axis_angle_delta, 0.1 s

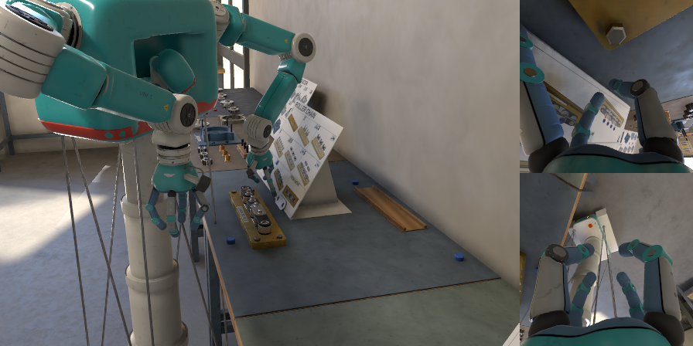R 294 -239 201, -1 0 -100, -90 -43 1, 44, tips 0 -29 123, 29 0 123, 0 29 123, -29 0 123. L 120 428 42, -15 38 -91, -61 -76 -22, 12, tips 0 13 123, 96 0 108, 0 -13 123, -96 0 108. Base. Camera 813 -889 597, -44 83 -34, 88 47 -1

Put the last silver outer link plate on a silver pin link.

right position: 0.0 0.0 0.0; thumb: 0.0 0.0 0.0; index: -0.1 0.0 0.0; middle: 0.0 0.0 0.0; ring: 0.0 0.0 0.0
left position: 0.5 -0.3 -0.2; gripper: 1.2; thumb: 0.0 0.0 0.0; index: 0.1 0.0 0.0; middle: 0.0 0.0 0.0; ring: -0.1 0.0 0.0
base: 0.0 0.0 0.0
